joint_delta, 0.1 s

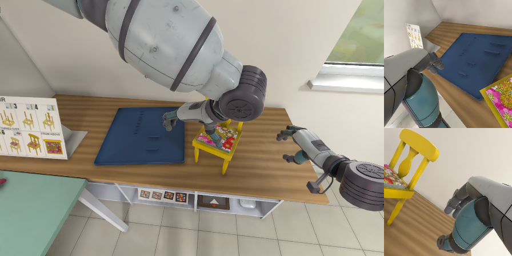R joints 98 85 -108 135 -13 -38 95, 589 -304 198, 50 12 -86, 84 20 51, 50, tips 21 22 154, 30 93 155, 6 94 154. L joints 138 17 -119 125 91 -97 169, 533 39 291, 5 1 -100, -37 -93 -3, 119, tips 21 29 142, 30 -145 144, 6 -146 145. Torso joints 497. Base. Head 6 46. Camera 185 8 685, 69 7 -72, 10 -99 0

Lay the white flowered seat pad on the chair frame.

done
